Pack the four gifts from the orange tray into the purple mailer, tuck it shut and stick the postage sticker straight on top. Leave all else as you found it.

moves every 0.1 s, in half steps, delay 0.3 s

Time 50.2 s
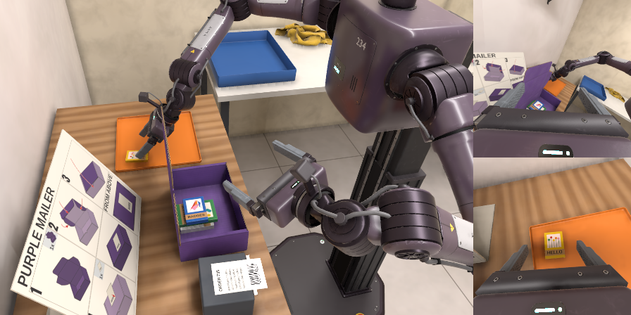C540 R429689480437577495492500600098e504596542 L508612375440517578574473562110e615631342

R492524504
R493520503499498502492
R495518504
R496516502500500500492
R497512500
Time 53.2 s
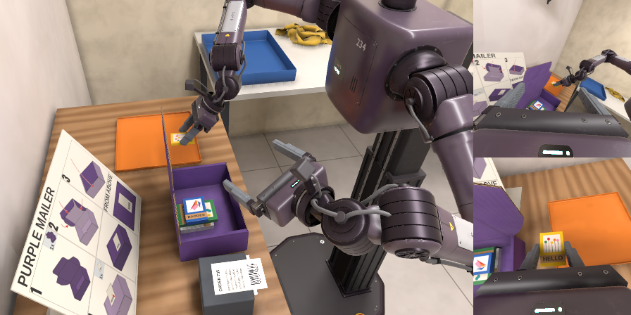C540 R465674470437577490484500599049e508590550 L508611375441518578574473562110e615631342

R527498394500496500500
R527498394500496500500
R527498394500496500500e499508388
R524500399e508486387
R519510420499496502500e512488412
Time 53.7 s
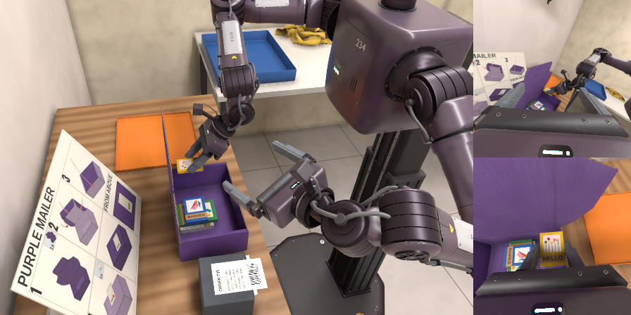C540 R472674440438577488481500598049e497594519 L508612374441517578574473562110e615632342

R511520447
R505516476
hold
R502498504498500499500
hold
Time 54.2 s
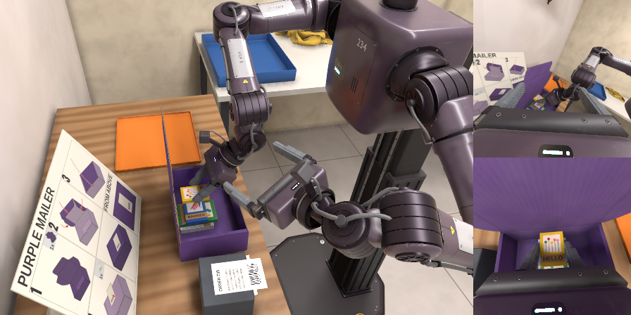C540 R477678417438577486478500598049e499594494 L508612374440517578574473562110e615631342

R502504501
R499528502
R499550502
R500550503
R500536503
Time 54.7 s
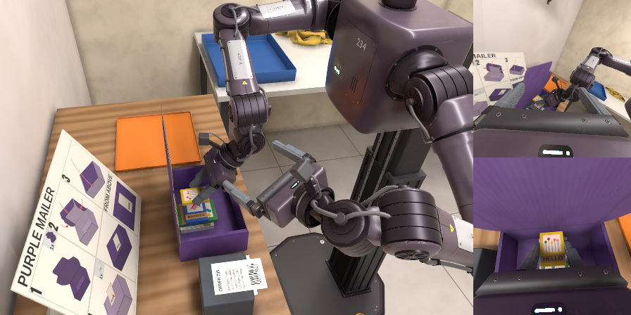C540 R476679417438577486478500598049e500595493 L508612374440517578574473562110e615631342

R502516504
R503504502
hold
hold
R500498503500500500514
